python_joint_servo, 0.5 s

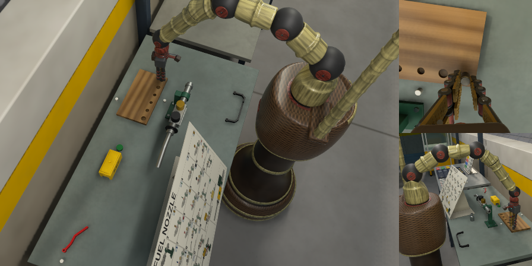R joints 10 61 19 66 0 33 -14, 713 -114 57, 0 0 -100, 8 -100 0, 16. Torso joints 424. Base. Camera 406 936 1556, 2 -46 -89, -97 -23 9
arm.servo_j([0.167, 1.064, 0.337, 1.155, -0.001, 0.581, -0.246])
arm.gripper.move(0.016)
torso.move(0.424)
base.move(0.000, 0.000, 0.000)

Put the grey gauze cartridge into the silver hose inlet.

arm.servo_j([0.208, 0.999, 0.322, 1.195, 0.134, 0.708, -0.235])
arm.gripper.move(0.008)
